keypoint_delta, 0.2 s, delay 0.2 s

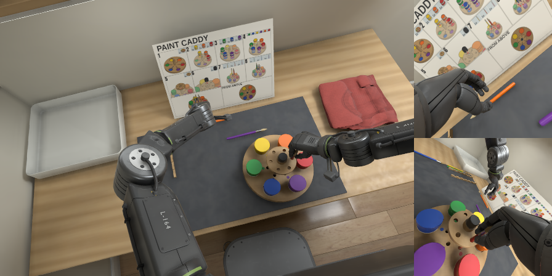R 206 757 261, -9 100 0, -79 -7 60, 0, tips 14 30 105, 21 44 106, 5 39 105, -8 35 51, -18 34 46. L -69 821 435, 6 100 -3, 18 -4 -98, 19, tips 12 -24 105, 20 -56 106, 6 -55 106, -8 -33 55, -18 -33 50. Base. Camera 894, -8 91 40, 100 9 0

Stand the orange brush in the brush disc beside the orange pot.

R500500500t499504499i498496498m500499499r500500500l500500500 L499522507486501502482498510t500500500i500500500l500500500 B500500500
